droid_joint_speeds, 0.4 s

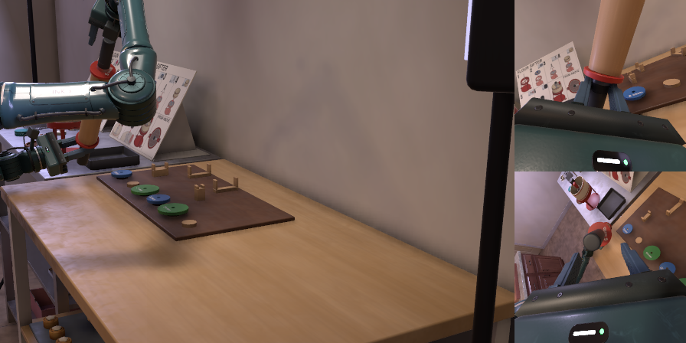R joints 88 56 -47 97 -76 83 25, 508 -216 374, 44 61 -66, 46 -78 -42, 72. L joints 24 -5 -18 75 -79 17 -132, 643 -19 101, 79 -57 20, -37 -72 -59, 30. Torso joints 390. Base. Camera -820 -1267 508, 86 44 -25, 45 -89 0

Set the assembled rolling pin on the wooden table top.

[-0.68, 0.37, 0.13, 0.62, -0.17, -1.00, -0.36, 0.35, -0.05, 0.08, -0.19, 0.15, 0.08, 0.03, 0.59, 0.84, 0.000, 0.000, 0.000, 0.000]
